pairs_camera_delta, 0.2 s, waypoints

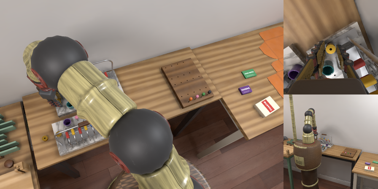R -414 29 1037, -11 40 91, 8 -91 41, 30. Base. Camera 1005, 10 -45 -89

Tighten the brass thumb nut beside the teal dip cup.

position x=-1 y=+0 z=-1 rotation rx=+5.9 ry=-22.1 rz=-50.2 grip=-1 | base forward=+1 left=+0 turn_left=+0.0
